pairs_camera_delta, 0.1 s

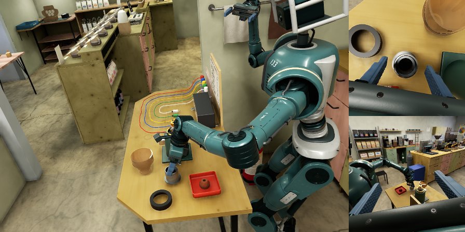R 298 -468 1259, -52 55 -66, -86 -35 38, 110. L -15 199 1081, -25 82 52, 8 -52 85, 78. Base. Camera 798, -12 -85 -51

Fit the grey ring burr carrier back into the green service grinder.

R: position x=+0 y=+0 z=+0 | L: position x=+0 y=+7 z=+5 rotation rx=-0.1 ry=+0.1 rz=+0.0 | base forward=+0 left=+0 turn_left=+0.0
